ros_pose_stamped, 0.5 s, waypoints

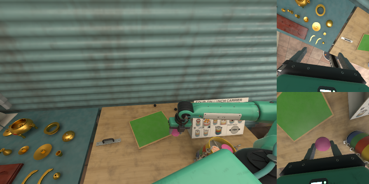R 364 -357 188, 0 0 -100, -36 -93 0, 51. L 548 403 502, 0 0 -100, 0 -100 0, 110. Base. Head -20 40. Camera 134 -30 789, 72 -26 -65, -34 -94 0
right_pose: {position: {x: 0.3640, y: -0.3572, z: 0.1876}, orientation: {x: -0.984, y: 0.181, z: 0.002, w: 0.002}}
right_gripper: {position: 0.0510}
left_pose: {position: {x: 0.5480, y: 0.4026, z: 0.5017}, orientation: {x: 1.000, y: 0.000, z: -0.001, w: 0.000}}
left_gripper: {position: 0.1100}
base: {forward: 0.0000, left: 0.0000, turn_left: 0.000}
head: {pan: -0.348, tilt: 0.699}

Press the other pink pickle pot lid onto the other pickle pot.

right_pose: {position: {x: 0.2902, y: -0.4439, z: 0.2556}, orientation: {x: -0.843, y: 0.538, z: 0.001, w: 0.001}}
right_gripper: {position: 0.0374}
left_pose: {position: {x: 0.5479, y: 0.4026, z: 0.5017}, orientation: {x: 1.000, y: 0.000, z: -0.001, w: 0.000}}
head: {pan: -0.347, tilt: 0.700}
